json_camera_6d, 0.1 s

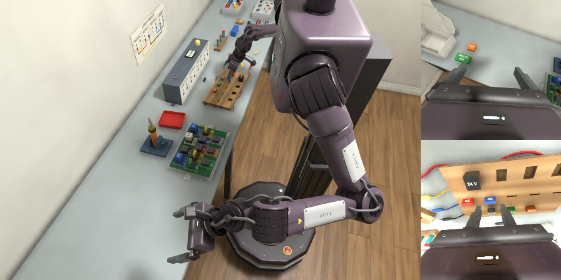R 113 -366 1569, -24 52 82, -40 72 -57, 43. L -91 252 738, -73 42 54, 3 -78 63, 110. Base. Camera 1051, -3 -63 -77
{"right": {"position": [0.113, -0.366, 1.569], "rotation": [0.885, 0.464, -0.030, -0.397, 0.720, -0.569], "gripper": 0.043}, "left": {"position": [-0.091, 0.252, 0.738], "rotation": [-0.683, -0.475, -0.554, 0.028, -0.776, 0.630], "gripper": 0.110}, "base": [0.000, 0.000, 0.000]}

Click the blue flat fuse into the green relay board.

{"right": {"position": [0.113, -0.364, 1.572], "rotation": [0.885, 0.464, -0.030, -0.396, 0.720, -0.570], "gripper": 0.043}, "left": {"position": [-0.091, 0.253, 0.738], "rotation": [-0.684, -0.474, -0.554, 0.028, -0.776, 0.630], "gripper": 0.110}, "base": [0.000, 0.000, 0.000]}
